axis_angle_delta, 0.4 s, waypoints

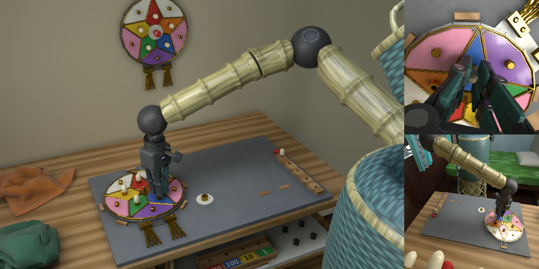R 727 182 852, -1 1 -100, -28 96 1, 12. Camera -221 667 1626, 72 -49 -49, -58 -81 -3

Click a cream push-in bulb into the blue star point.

position: 0.0 0.0 -1.0; rotation: -0.23 -0.94 -0.26 0.6; gripper: 0.0
